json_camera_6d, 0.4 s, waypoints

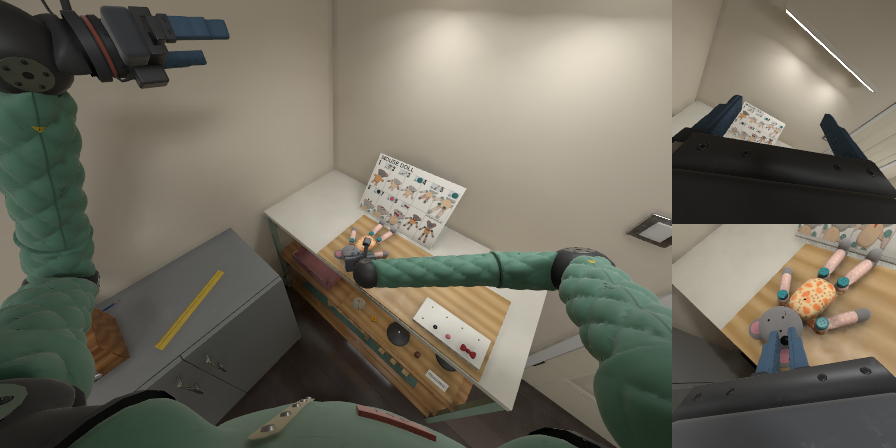R 80 124 893, -7 -13 99, 100 -7 6, 13. L -207 -285 357, 70 -47 55, 68 19 -70, 110. Base. Camera 1618, 0 -69 -72
{"right": {"position": [0.080, 0.124, 0.893], "rotation": [-0.058, -0.989, -0.138, 0.996, -0.067, 0.062], "gripper": 0.013}, "left": {"position": [-0.207, -0.285, 0.357], "rotation": [-0.222, -0.863, -0.453, 0.683, 0.194, -0.704], "gripper": 0.110}, "base": [0.000, 0.000, 0.000]}

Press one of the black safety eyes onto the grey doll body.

{"right": {"position": [0.069, 0.111, 0.916], "rotation": [-0.055, -0.990, -0.134, 0.996, -0.063, 0.058], "gripper": 0.000}, "left": {"position": [-0.207, -0.285, 0.358], "rotation": [-0.221, -0.863, -0.454, 0.683, 0.195, -0.704], "gripper": 0.110}, "base": [0.000, 0.000, 0.000]}
